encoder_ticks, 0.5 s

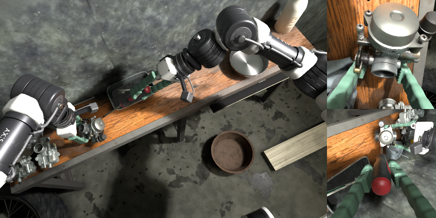R joints 116 17 -52 87 -69 -6 148, 738 73 178, 16 78 -61, -3 62 79, 26. L joints 150 27 -119 74 -71 15 -146, 761 315 30, 1 3 -100, -97 22 0, 42. Torso joints 41. Camera 421 102 805, 35 -11 -93, -42 -91 -5
3367,2238,1461,3033,1267,1979,3731,26,3752,2355,694,2893,1235,2220,389,42,41

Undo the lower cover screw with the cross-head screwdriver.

3365,2230,1457,3027,1274,1972,3725,0,3748,2354,693,2893,1238,2217,392,33,41
